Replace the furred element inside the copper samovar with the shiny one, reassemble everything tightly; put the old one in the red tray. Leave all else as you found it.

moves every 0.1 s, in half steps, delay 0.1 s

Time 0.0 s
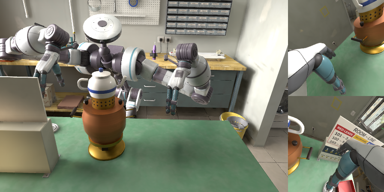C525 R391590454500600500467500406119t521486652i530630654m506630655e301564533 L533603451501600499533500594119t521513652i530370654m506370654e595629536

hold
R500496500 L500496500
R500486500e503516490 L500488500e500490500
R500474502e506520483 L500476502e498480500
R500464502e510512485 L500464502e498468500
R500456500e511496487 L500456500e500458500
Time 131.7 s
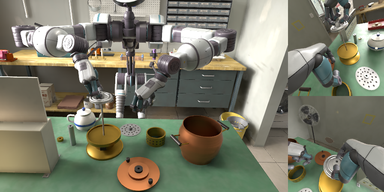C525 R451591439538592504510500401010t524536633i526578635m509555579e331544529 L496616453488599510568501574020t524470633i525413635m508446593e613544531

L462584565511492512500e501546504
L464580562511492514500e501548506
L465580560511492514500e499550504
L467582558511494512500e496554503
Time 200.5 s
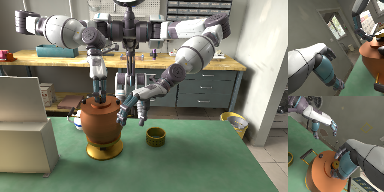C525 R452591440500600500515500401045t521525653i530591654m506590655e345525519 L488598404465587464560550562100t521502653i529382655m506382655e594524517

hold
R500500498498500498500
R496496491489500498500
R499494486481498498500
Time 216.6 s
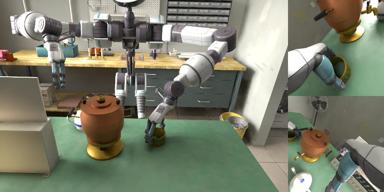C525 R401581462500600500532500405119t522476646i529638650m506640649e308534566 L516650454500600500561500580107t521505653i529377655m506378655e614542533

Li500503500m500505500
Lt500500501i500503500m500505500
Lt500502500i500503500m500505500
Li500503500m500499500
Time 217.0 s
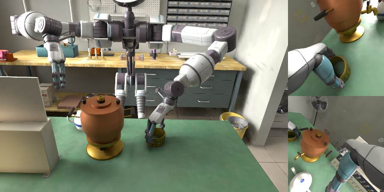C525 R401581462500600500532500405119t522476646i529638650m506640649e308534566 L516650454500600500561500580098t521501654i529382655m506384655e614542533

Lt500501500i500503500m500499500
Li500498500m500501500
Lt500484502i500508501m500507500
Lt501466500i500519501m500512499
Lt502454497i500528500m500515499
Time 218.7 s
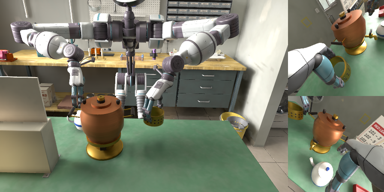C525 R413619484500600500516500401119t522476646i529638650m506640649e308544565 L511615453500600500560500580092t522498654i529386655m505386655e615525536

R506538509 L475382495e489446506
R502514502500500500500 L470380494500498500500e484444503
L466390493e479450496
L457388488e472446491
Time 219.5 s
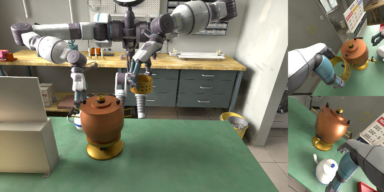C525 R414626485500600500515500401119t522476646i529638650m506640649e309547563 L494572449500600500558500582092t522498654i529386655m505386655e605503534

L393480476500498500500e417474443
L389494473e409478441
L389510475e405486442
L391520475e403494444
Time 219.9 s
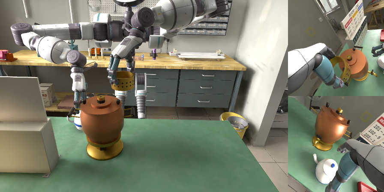C525 R414626485500600500514500401119t522476646i529638650m506640649e309547563 L472569444501600501557499582092t521498654i530386655m506386654e588497523

L402532479498498500500e415502452
L419550484e428514457
L445556489e453520469
L472552493e475524478
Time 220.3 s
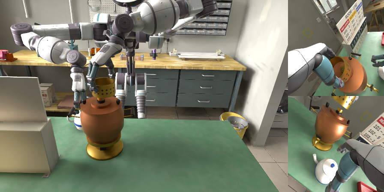C525 R414626485500600500514500401119t522476646i529638650m506640649e309547563 L453577440501600500556499583092t521498654i530386655m506386654e570497512

L491536498e492516489
L500516500e497506496
hold
hold
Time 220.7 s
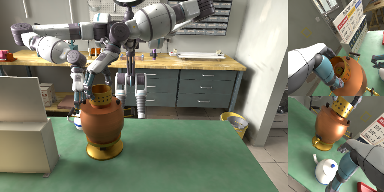C525 R414626485500600500515500401119t522476646i529638650m506640649e309547563 L451583439500600500556500583092t521498654i530386655m506386654e566501509

L500498502
R500510500 L500500502t502457497
R500528500 L502506502502500500500
R500548502500498500500 L503508504
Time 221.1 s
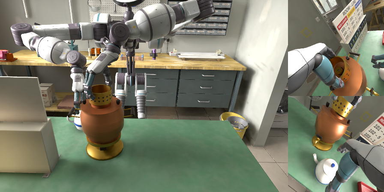C525 R414627485500600500515500401119t522476646i529638650m506640649e309547563 L451583439500600500556500583092t521499654i530386655m506386654e566501509

R500564502500496500500 L500508502
R500572502 L500506500
R500574502500498500500e507524486 L500506500
R500566500e507520486 L500508500
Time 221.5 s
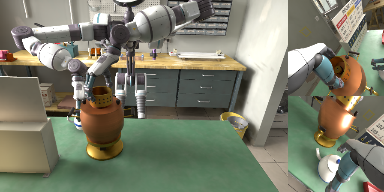C525 R414640486500600500516500401119t522476646i529638650m506640649e310552562 L451586439501600501556499583092t521499654i530386655m506387654e566502509

R500550500e508516488 L500508502
R500534502 L500510502
R500522500 L500508502
R500516502 L500506500
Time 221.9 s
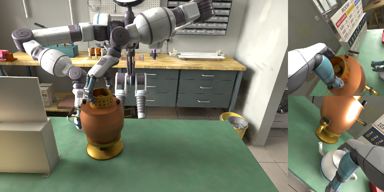C525 R414650486500600500517500401119t522476646i529638650m506640649e311555559 L451588439501600501556499583092t521499654i530386655m506387654e566503508

hold
hold
hold
Rt500504502i500489504m500496502 L500504500t501478501i499513501m501508500
Rt500506503i500487504m500495503 Lt500499500i500500501m500501500
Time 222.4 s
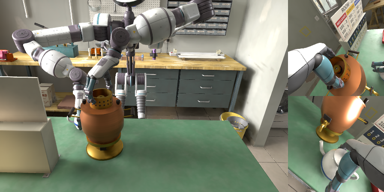C525 R414651486500600500517500401119t522476646i529638650m506640649e311556559 L451588439500600500556500583092t521499654i530386655m506387654e566503508

Ri500495502m500495503 Lt500501500i500499500m500499500
Rt500504503m500495503
Rt500498499m500495503 L500502500i500499500m500499500
Rm500495502 Lt500500501m500499500
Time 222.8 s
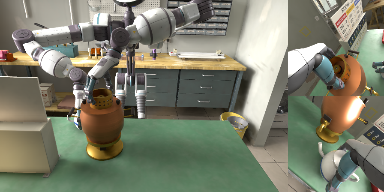C525 R414651486500600500517500401119t521481649i529627654m506634653e311556559 L451589440500600500556500583097t521502653i530384655m506385654e566504508

Rm500495501 Lt500504500i500495500m500495500
Rm500495500 Lt501509499i500492500m500489500
Rm500495500 Lt501509498i500492499
Rm500495500 Lt501505499
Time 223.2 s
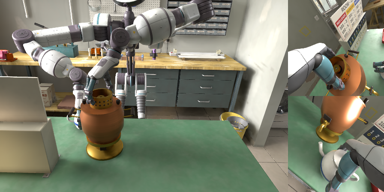C525 R414651486500600500517500401119t522479648i529629654m506628654e311556559 L451589439501600501556499583107t521506653i530378655m506379654e566504508

Rm500495500 Lt500501500
Rm500495500 Li500497499
Rm500495500 Li500496498
Rm500499500 Li500495498
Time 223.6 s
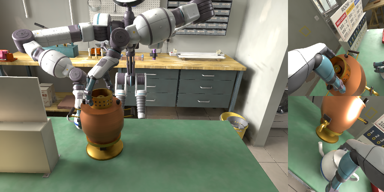C525 R414651486500600500517500401119t522479648i529629654m506622654e311556559 L451589439501600501556499583115t521511653i530377656m505374654e566504508

Rt500511503i500492502m500497500 Li500494498
Rt500524506i500483504m500493500
Rt500533506i500478504m500488500 Li501494497
Rt501531505 Li500496498
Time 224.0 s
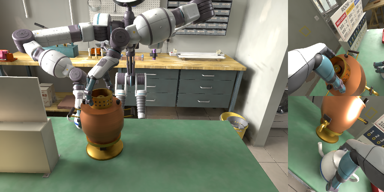C525 R414651486500600500517500401115t521484649i529621656m506618654e311556559 L451589439501600501556499583116t521511653i530375655m505374654e566504508

Rt501534505i499484502m500490500 L500490500i500498499
R500500498t501533505 L500472500e499484506
R500496500 L504456501e502474512
R500492500 L511452502
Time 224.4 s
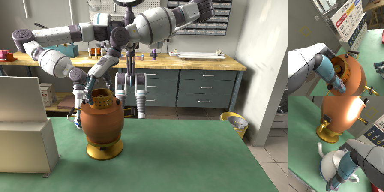C525 R414651486500600501517501401113t521484650i530619656m506616655e311556559 L451587439501600501556499583115t521511653i530377656m505374654e566503509

R500486500 L531456502
R500478500 L558464503i500495499
R504460497 L586470503e569492537
R507438496 L601480506e580500543
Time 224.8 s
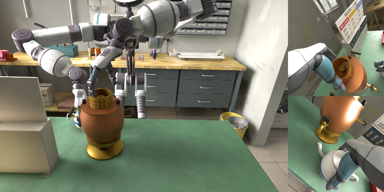C525 R414649486500600500517500401114t522485651i530621656m506617655e311555560 L457578440501600500556499583115t521511653i530377656m506374654e572499513

R509414492 L607484507e587508548
R508400488 L609488507e583512549
R509390484500498500500 L607486507e582512553
R511390484 L607488507e578516554
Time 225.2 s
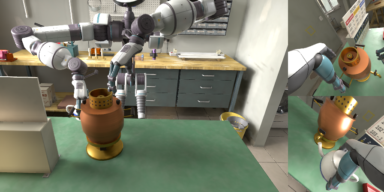C525 R416633484500600500517500401114t522485651i530621656m506617655e310550561 L478574441500600500556500583117t521511653i530373655m506374654e589500522

R513388485 L605490505e574522553
R517386484 L603490504e565522550
R517384482 L587492505e554516546
R516384478 L564492504e540510537
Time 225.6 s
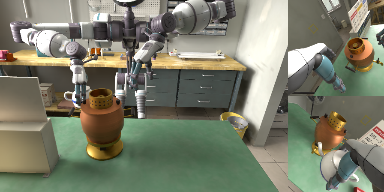C525 R418611481500600500518500402114t522485651i530621656m506617655e310542560 L500572442500600500556500583117t521511653i530373655m506374654e604504533

R518388476 L537494503
R520390469500498500500e522450469
R527396462e529452460 L502502500
R536400454e533450453
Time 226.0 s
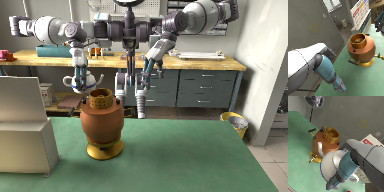C525 R422588476500600500518500402114t522485651i529621656m506617655e313533555 L509571443500600500556500583117t521511653i530373655m506374654e610506538

R544416446e542454443
R549430439e551458437
R554454434500498500500e552470434
R559472427t499530504i499481503e558478431
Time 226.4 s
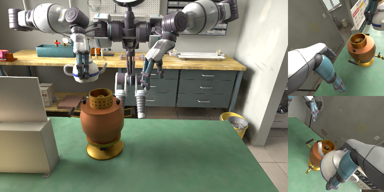C525 R430571466500600500518500402114t522485651i529621656m506617655e322523544 L509571443501600501556499583117t521511653i530373655m506374654e610506538

R560492423e562484431
R562502420e567490429
R558508425498500500500e559496439
R553518436e553500449
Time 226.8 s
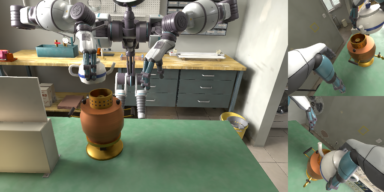C525 R442567450500600501519501402114t522485651i529621656m506617655e334519530 L509571443501600501556499583117t521511653i530373655m506374654e610505538

R538522454
R521526473
R508522488
R500512498
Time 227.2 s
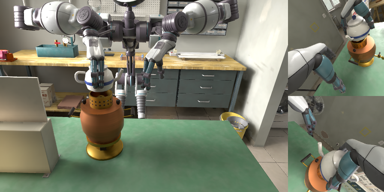C525 R451572440500600501520501402114t522485651i529621656m506617655e343520521 L509571443501600501556499583117t521511653i530373655m506374654e610505538

R498502500
hold
hold
hold
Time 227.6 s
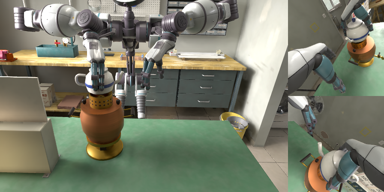C525 R451574440500600500519500402114t522485651i529621656m506617655e343521521 L509571443501600501556499583117t521511653i530373655m506374654e610505538

hold
L502498500
hold
hold
hold
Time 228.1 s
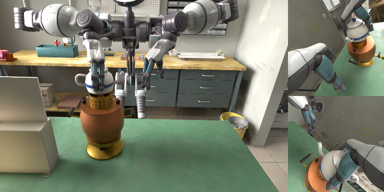C525 R451574440500600500519500402114t522485651i529621656m506617655e343521521 L509571443501600501556499583117t521511653i530373655m506374654e610505538

R503500493502500500500
R504504489504500499500
R504506491
R501508496t499529504m501488500
R500508500
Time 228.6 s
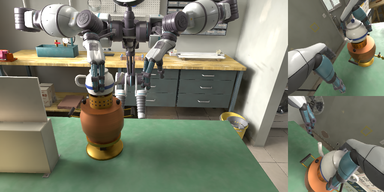C525 R451574438500600502519502402114t522485651i529621656m506617655e344522520 L509571443501600501556499583117t521511653i530373655m506374654e610505538

R500510502
R500510502
R500512500
hold
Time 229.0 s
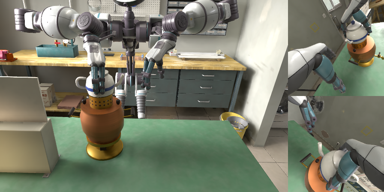C525 R451577438500600502519502402114t522485651i529621656m506617655e344523520 L509571443501600501556499583117t521511653i530373655m506374654e610505538

hold
hold
hold
R500500500t499514503i499491502m500494500
Rt501500500i500501500m500499500
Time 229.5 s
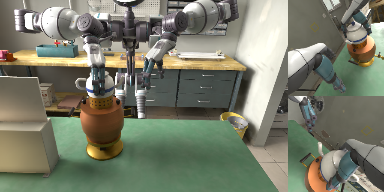C525 R451578438500600502519502402114t522485651i530621656m506617655e344523520 L509571443501600501556499583117t521511653i530373655m506374654e610505538

R500500500t500499500m500501500
Rt500499500i500501500
Rt499500500
Rt500500501i500501499m500501500
Rt500497499i500506498m500505500
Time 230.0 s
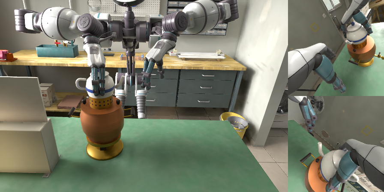C525 R451578438500600502519502402119t522482650i530623656m506620655e344523520 L509571443501600501556499583117t521511653i530373655m506374654e610505538

Ri500512494m500513499
Rt500498499i500515493m500518496
Rt500496496i500515491m500515494
Rt500495495
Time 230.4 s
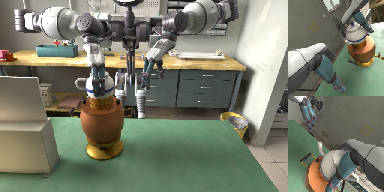C525 R451577438500600502519502402119t521478649i530633651m506633654e344523520 L509571443501600501556499583117t521511653i530373655m506374654e610505538

Rt500496495i500505497m500502497
Rt502495495i500501500m500500499
Rt500500499i500499501
Rt497504503i500497502
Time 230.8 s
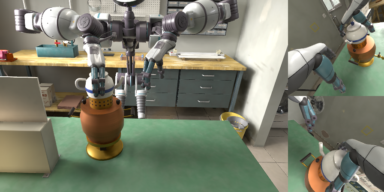C525 R451578438500600502519502402119t522472643i530643645m506640649e344523520 L509571443501600501556499583117t521511653i530373655m506374654e610505538

Ri500497502
Rt501503502
Rt502502501
hold
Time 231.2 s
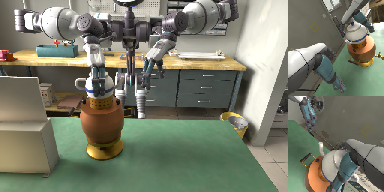C525 R451578438500600502519502402119t520475646i530640647m506640649e344523520 L509571443501600501556499583117t521511653i530373655m506374654e610505538

hold
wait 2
R500488500
R500470500
R500444500e503468505
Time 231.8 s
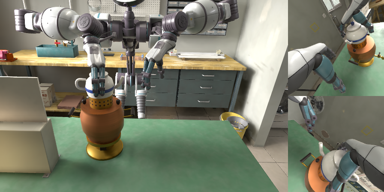C525 R451577438500600502519502402119t522477646i530640647m506640649e344523520 L509571443501600501556499583117t521511653i530373655m506374654e610506538

R500422500
R500414502 L500500502
R501426504
R490442510
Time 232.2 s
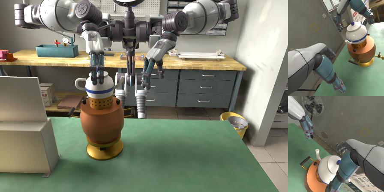C525 R451563438501600502519501402119t522477646i530640647m506640649e345517521 L509571443501600501556499583117t521511653i530373655m506374654e610505538

R473452526e477478527 Le500502500
R452458546e456480546
R438462566
R429464575
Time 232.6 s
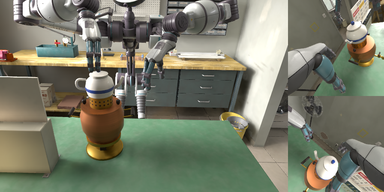C525 R446553443500600502519502402119t522477646i530640647m506640649e341513526 L509571443501600501556499583117t521511653i530373655m506374654e610506538

R426478578
R436482566
R453486548
R473494530
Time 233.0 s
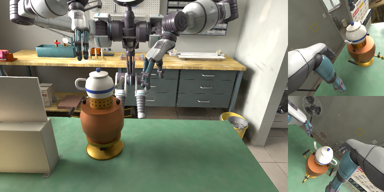C525 R432547458501600501519500402119t522477646i530640647m506640649e328514539 L509571443501600501556499583117t521511653i530373655m506374654e610505538

R488498513
hold
hold
hold
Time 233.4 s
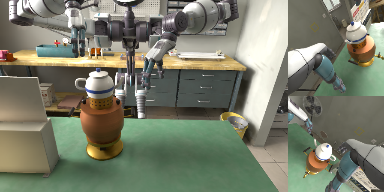C525 R429546462501600501519501402119t522477646i530640647m506640649e325515543 L509571443501600501556499583117t521511653i530373655m506374654e610505538

hold
hold
hold
hold
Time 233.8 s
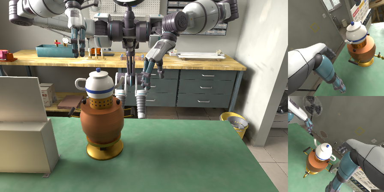C525 R429546462500600502519502402119t522477646i530640647m506640649e325515543 L509571443501600501556499583117t521511653i530373655m506374654e610505538

hold
hold
hold
hold
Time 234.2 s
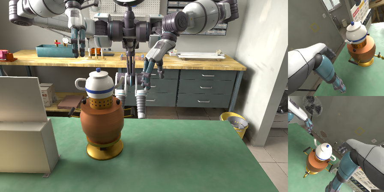C525 R429546462500600502519502402119t522477646i530640647m506640649e325515543 L509571443501600501556499583117t521511653i530373655m506374654e610505538

done
